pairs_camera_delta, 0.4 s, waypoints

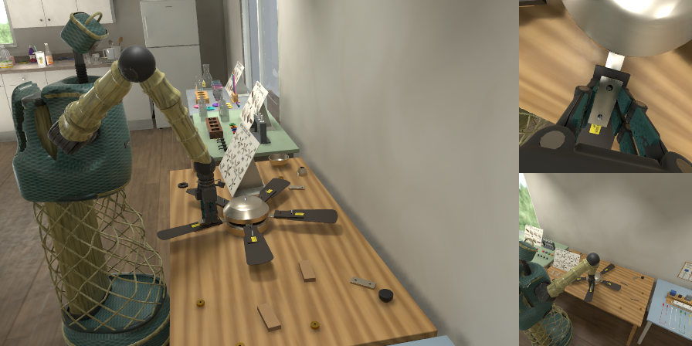R -204 181 1814, 4 92 39, 43 33 -84, 31. Base. Camera 1708, -4 -92 -39

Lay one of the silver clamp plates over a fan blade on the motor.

position x=+0 y=+3 z=+1 rotation rx=-0.2 ry=-0.2 rz=-0.6 grip=-11 | base forward=+0 left=+0 turn_left=+0.0
